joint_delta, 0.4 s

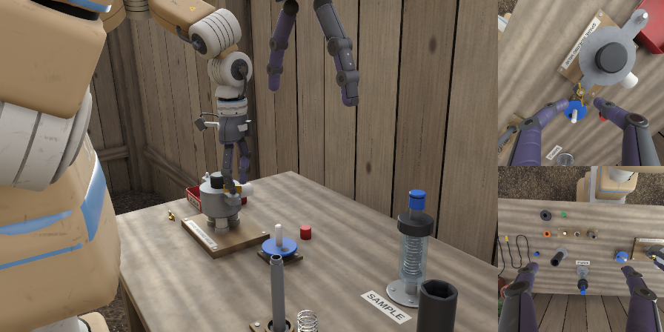R joints 154 14 -123 99 -69 58 77, 343 -177 1216, 0 0 -100, 0 100 0, 126, tips 0 -74 146, 0 74 147. L joints 117 11 -127 95 -56 22 33, 411 163 970, 0 0 -100, 76 64 -1, 37, tips 0 27 146, 0 -27 147. Torso joints 539. Base. Camera 37 -594 1296, 44 83 -33, 87 -49 -6

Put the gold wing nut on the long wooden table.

L499500499497500501497499t500499500i500500500 B500500500
